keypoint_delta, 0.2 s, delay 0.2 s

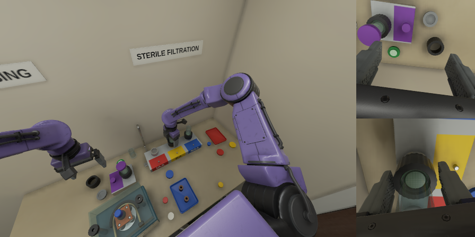R -38 616 443, 1 100 0, 65 -1 -76, 64. L -349 463 202, 0 100 0, -90 0 -43, 94. Base. Camera 696, 0 69 73, 100 0 0

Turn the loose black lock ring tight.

R501499499484500430512501574 L500500500 B500500500
